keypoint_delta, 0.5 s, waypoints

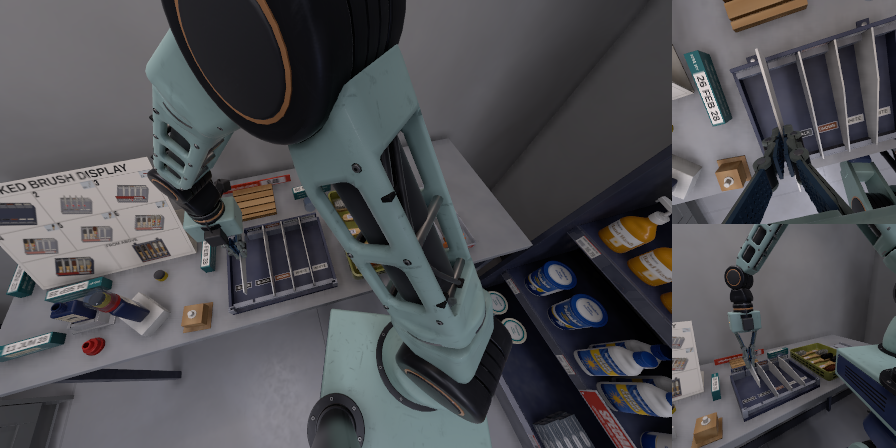R -250 572 273, 0 100 0, 97 0 24, 2. Base. Camera 695, 0 85 53, 100 0 0

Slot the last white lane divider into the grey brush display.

R501507495504501501495501500 B500500500
